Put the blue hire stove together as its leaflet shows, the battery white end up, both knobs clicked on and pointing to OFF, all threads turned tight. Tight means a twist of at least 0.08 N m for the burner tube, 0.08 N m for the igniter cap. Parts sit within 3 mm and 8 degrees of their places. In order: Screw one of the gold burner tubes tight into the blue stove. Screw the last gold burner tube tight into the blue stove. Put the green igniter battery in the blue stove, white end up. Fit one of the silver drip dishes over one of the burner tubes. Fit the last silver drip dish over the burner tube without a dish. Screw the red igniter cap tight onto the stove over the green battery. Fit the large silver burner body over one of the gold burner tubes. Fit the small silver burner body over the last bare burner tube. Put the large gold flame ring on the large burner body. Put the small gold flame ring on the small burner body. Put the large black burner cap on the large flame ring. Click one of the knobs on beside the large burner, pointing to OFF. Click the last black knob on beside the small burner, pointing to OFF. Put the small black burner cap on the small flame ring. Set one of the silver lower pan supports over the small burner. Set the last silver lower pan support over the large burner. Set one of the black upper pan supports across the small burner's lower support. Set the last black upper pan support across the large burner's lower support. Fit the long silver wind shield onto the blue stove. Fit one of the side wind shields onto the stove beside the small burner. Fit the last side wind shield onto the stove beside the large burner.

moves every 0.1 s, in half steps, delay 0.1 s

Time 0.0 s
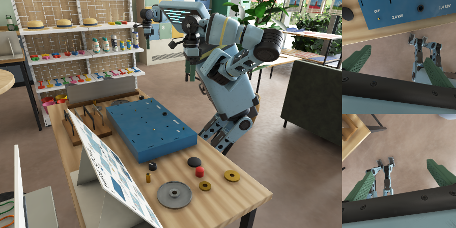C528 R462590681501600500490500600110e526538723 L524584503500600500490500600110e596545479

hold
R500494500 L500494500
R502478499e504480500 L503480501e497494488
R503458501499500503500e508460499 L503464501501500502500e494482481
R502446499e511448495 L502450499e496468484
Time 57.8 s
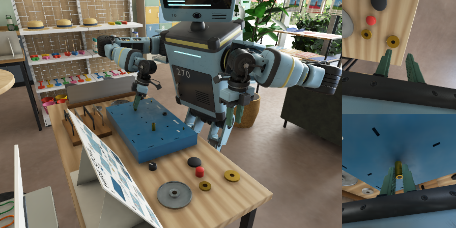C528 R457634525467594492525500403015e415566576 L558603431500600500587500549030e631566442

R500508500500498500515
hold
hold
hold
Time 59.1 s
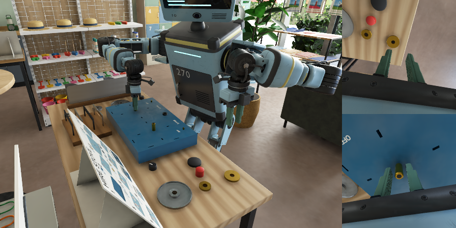C528 R457634525499600499526500403030e412569588 L558603431500600500587500549030e632566442

hold
R500500500500500500494
hold
hold
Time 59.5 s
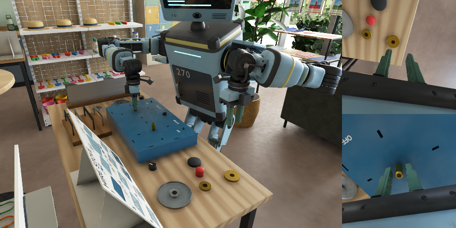C528 R457634525500600499526499403024e412569588 L558603431500600500587500549030e632566442

hold
R503502501502494499500
R503502501503462501500
R500500500501426502500e501492497
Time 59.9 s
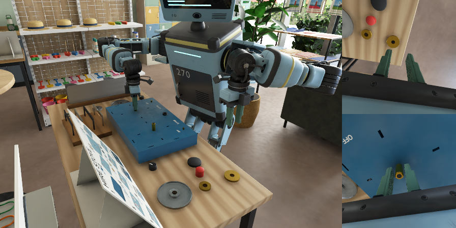C528 R458635525500600500537500407024e413569587 L558603431500600500587500549030e631566442

R500500500500410500500
R500500500500408500500
R500500500500408500500
R500498500500414500500e500492500
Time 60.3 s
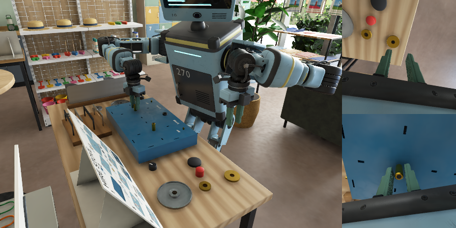C528 R458635525500600500588500453024e413569587 L558603431500600500587500549030e632566442

R500500500500448500500
R500500500500482500500
hold
R500500500500500500476
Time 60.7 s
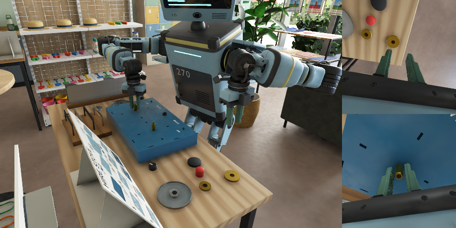C528 R458635525500600500597500475024e413568587 L558603431500600500587500549030e632566442

hold
hold
hold
R500500500500508500500
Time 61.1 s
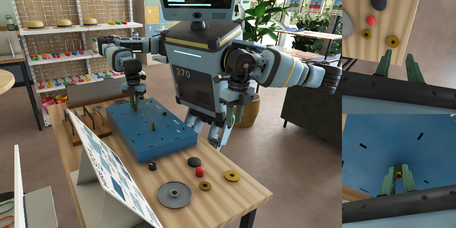C528 R458635525500600500597500475015e413568587 L558603431500600500587500549030e632566442

R500500500500544500500
R500500500500580500500
R500500500500598500500e500502500
R500500500500602500500
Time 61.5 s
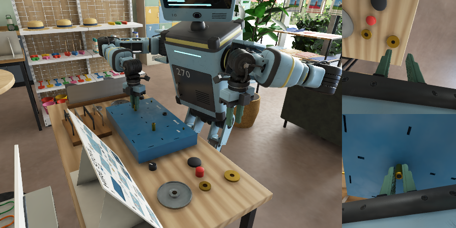C528 R458635525500600500572500430015e413569587 L558603431500600500587500549030e632565442

R500500500500602500500
R500500500499602498500e499502503
R500500500499602498500
R500500500500602500500
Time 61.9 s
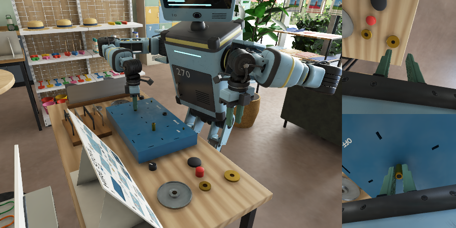C528 R458635525500600500503500400015e413569587 L558603431500600500587500549030e632566442

R500500500500602500500
R501500502497602499500e500500504
R501500502498602501500
R499500503500600500500
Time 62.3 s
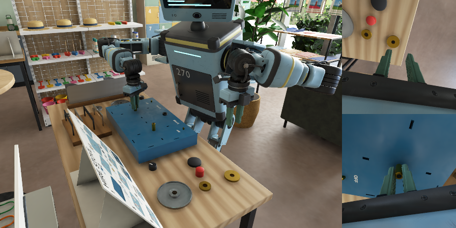C528 R458635525499600500431500427015e413570587 L558603431500600500587500549030e632566442

R501500502499600498500
R501500502500602500500e499502503
R501500502500602500500
R501500502499600498500
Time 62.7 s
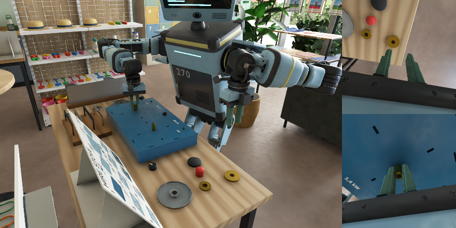C528 R458635525500600500400500496015e413571587 L558603431500600500587500549030e632565442

R501500502499600498500e499502503
R501500502500602500500 L500500500
R501500502500602500500
R501500502500600500500
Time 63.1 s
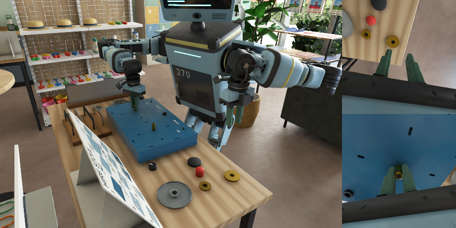C528 R458635525500600500426500567015e412573588 L558603431500600500587500549030e631566442

R501500502500600500500e501502502
R501500502498602501500
R501500502498602501500
R501500502499602498500
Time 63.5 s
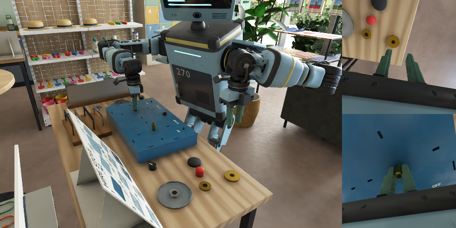C528 R457635525500600500493500600015e413574588 L558603431500600500587500549030e632565442

R501500502499602498500e499502503
R501500502500594500500
R501498502500556500500
R501498502498520501500
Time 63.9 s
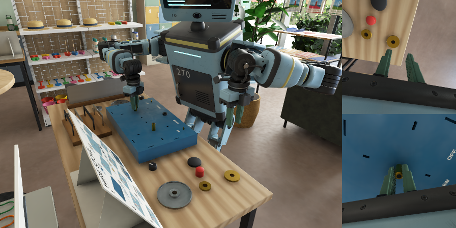C528 R458635525500600501554500584015e413575588 L558603431500600500587500549030e631566442

hold
hold
R501498502500500500510
hold
hold
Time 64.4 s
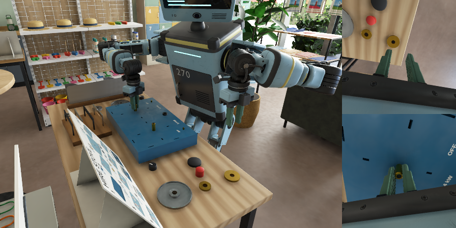C528 R458635525500600501556500583025e413575588 L558603431500600500587500549030e631566442

R499500498
R499500498500492500500
R502500499500456500500
R500500500500418500500
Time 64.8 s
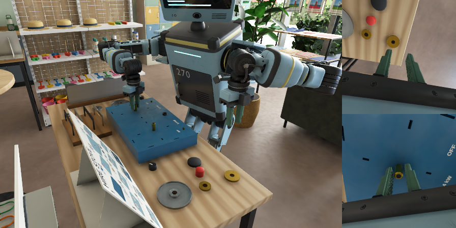C528 R458635525500600501550500587025e413575588 L558603431500600500587500549030e631566442

R500500500500402500500e500490500
R500500500500398500500
R500500500500398500500
R500502500500400500500
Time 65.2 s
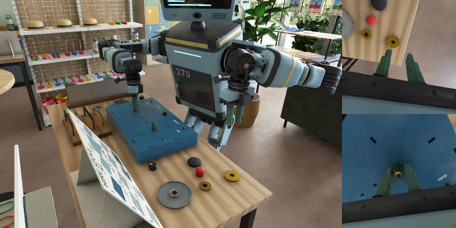C528 R458635525500600500478500597025e413573588 L558603431500600500587500549030e632566442

R500500500500400500500e499490498
R500500500500398500500
R500500500501400502500
R500500500501398502500
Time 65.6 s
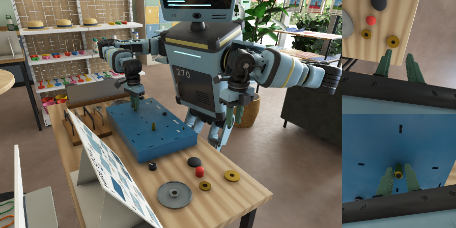C528 R458635525500600500416500555025e412572588 L558603431500600500587500549030e631566442

R500500500500398500500e502492499
R500500500500398500500
R500498500500398500500
R500502500501400502500
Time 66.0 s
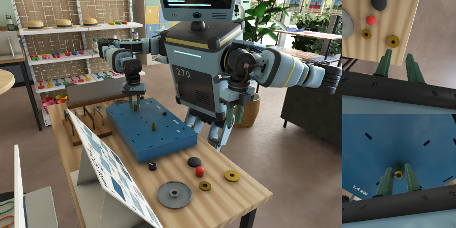C528 R458635525500600500402500480025e413571588 L558603431500600500587500549030e632566442

R500500500501398502500e500490496
R500500500500398500500
R500498500500398500500
R500500500501398502500
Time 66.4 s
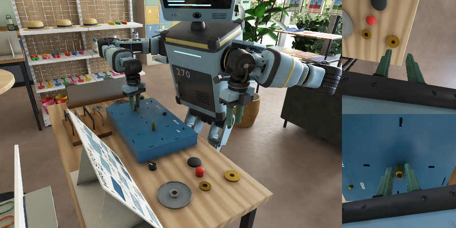C528 R458635525500600500444500417025e412570588 L558603431500600500587500549030e631566442

R500500500501398502500e501492497
R500500500500398500500
R500500500500400500500
R500502500500400500500
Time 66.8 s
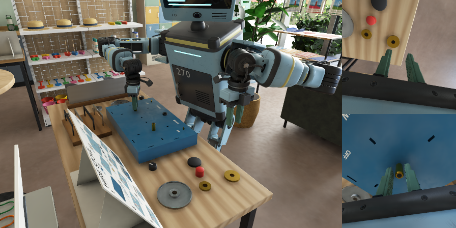C528 R458635525500600500518500402025e413569588 L558603431500600500587500549030e632565442

R500500500500398500500e499490498
R500500500501398502500
R500498500501398502500
R500498500500406500500
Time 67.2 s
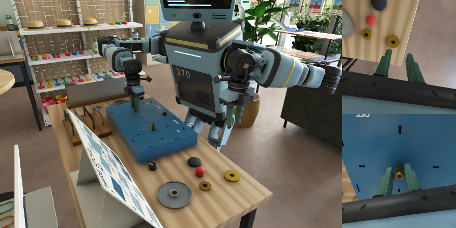C528 R458635525499600500582501442025e413568587 L558603431500600500587500549030e631566442

R500500500500442500500
hold
hold
R500500500500500500475
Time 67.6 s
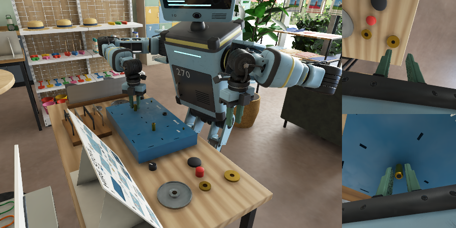C528 R458635525500600500597500475025e413568587 L558603431500600500587500549030e631566442

hold
hold
hold
R500500500500508500500
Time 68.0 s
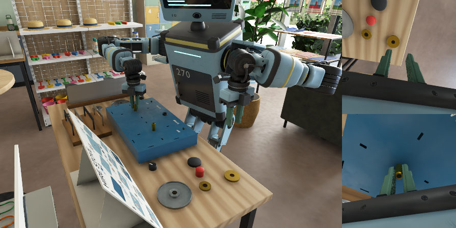C528 R458635525500600500597500475015e413568587 L558603431500600500587500549030e631566442

R500500500500542500500e500496500
R500500500499580498500
R500500500499598498500
R500500500500602500500e500502500
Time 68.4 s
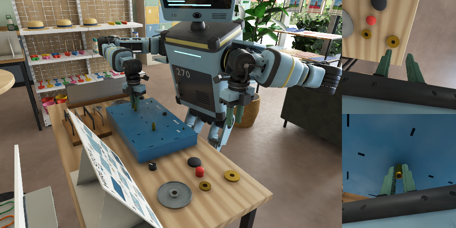C528 R458635525500600500578500438015e413569587 L558603431500600500587500549030e632566442

R500500500500602500500
R500500500499600498500
R500500500499602498500e499502503
R500500500500602500500
